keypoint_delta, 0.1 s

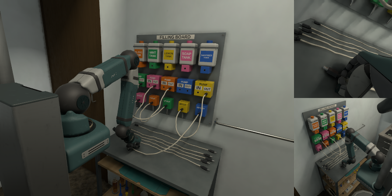R -73 594 878, -18 96 22, 78 0 63, 0, tips 18 35 106, 19 51 108, 7 44 71. Base. Camera 591, 1 28 96, 100 -3 0

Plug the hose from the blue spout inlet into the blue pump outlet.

R499486498t500507497i501493496m500500498 B500500500
